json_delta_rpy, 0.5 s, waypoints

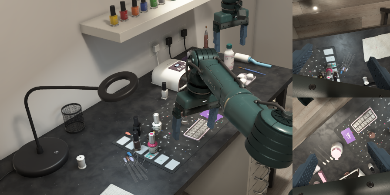R 470 -16 334, 0 0 -100, 43 90 0, 95. L 357 376 250, 12 5 -99, 36 93 9, 105. Camera -98 1028 824, 60 -62 -50, -75 -65 -8

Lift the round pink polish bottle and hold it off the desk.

{"right": {"rotation": {"roll": -0.1, "pitch": 0.0, "yaw": -41.0}, "grip": 0.77}, "left": {"position": {"x": 15.1, "y": 0.6, "z": -13.1}, "rotation": {"roll": 15.0, "pitch": -7.0, "yaw": -40.5}, "grip": 0.88}}
